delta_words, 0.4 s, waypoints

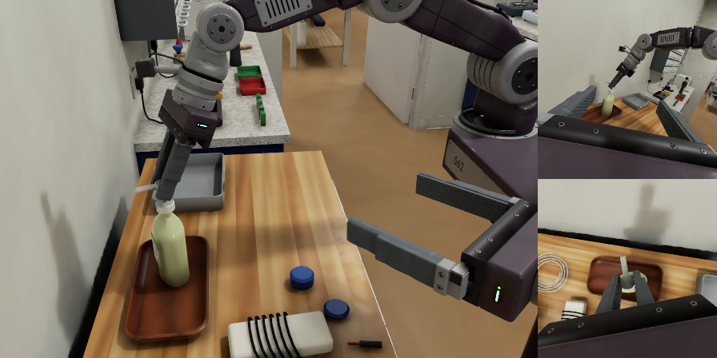R -174 392 638, -39 90 -20, -46 0 89, 23. L 127 276 404, -68 7 73, 73 -1 68, 110. Camera 1518, -1 51 86, 100 1 0

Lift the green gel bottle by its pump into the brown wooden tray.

R away 1 tipaway 0 open 40 L right 0 tipaway 0
